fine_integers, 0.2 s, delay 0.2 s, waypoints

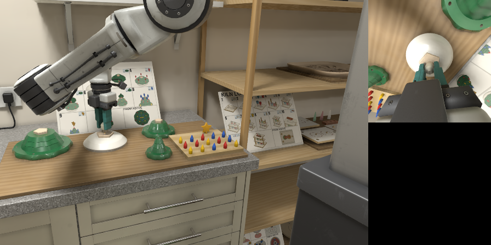R 823 15 86, 0 0 -100, 89 45 0, 24. Base. Camera -157 291 450, 80 -50 -34, -52 -85 2
82254,1469,8555,16449,26753,13,2387,0,0,0

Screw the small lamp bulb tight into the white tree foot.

82277,1475,8609,21452,22936,6,2108,11,10,0
